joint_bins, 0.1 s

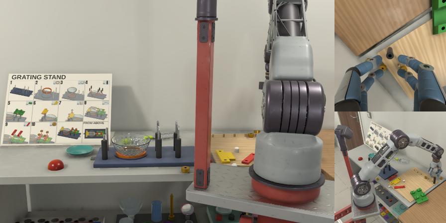R joints -10 44 82 0 54 -165, 913 115 941, 0 0 -100, -100 8 0, 34, tips 19 -25 147, 18 25 146, -18 25 146, -18 -25 146. Torso joints 428. Base. Camera -582 -46 1281, 90 38 -22, 39 -92 0

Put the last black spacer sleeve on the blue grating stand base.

128 129 128 128 127 128 69 128 128 128 128 128 128 128 128 128 128 128 128 128 128 128 128
